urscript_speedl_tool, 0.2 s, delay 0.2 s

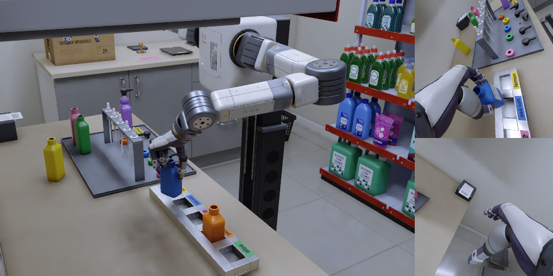R -498 315 1735, 0 100 0, -90 0 -43, 96, tips 15 -12 123, 21 106 124, 4 106 125, -13 107 122, -28 104 102. L -89 519 995, 0 100 0, 80 -1 -60, 46, tips 15 -16 124, 24 -77 126, 6 -77 125, -10 -42 56, -22 -42 51. Base. Camera 640, 1 39 92, 100 -1 0

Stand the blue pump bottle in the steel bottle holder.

speedl(in_tool([0.000, 0.000, 0.000, 0.00, 0.00, 0.00]), a=5) # right
rq_move(0) # right
set_thumb([0.000, 0.000, 0.000]) # right
set_index([0.000, 0.000, 0.000]) # right
set_middle([0.000, 0.000, 0.000]) # right
set_ring([0.000, 0.000, 0.000]) # right
set_little([0.000, 0.000, 0.000]) # right
speedl(in_tool([0.009, 0.014, 0.057, 0.03, -0.04, 0.59]), a=5) # left
rq_move(170) # left
set_thumb([0.000, 0.000, 0.000]) # left
set_index([0.000, 0.000, 0.000]) # left
set_middle([0.000, 0.000, 0.000]) # left
set_ring([0.000, 0.000, 0.000]) # left
set_little([0.000, 0.000, 0.000]) # left
set_base([0.000, 0.000, 0.00])
